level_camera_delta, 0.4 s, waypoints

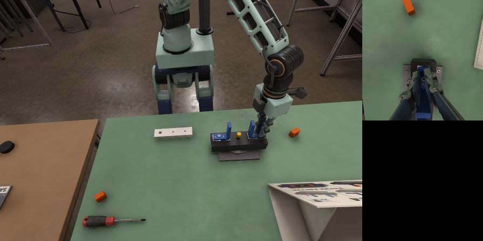R 222 602 428, 0 100 -1, 30 -1 -95, 9. Base. Camera 705, -8 77 63, 99 10 0

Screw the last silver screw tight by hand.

R499502494501609500491 B500500500
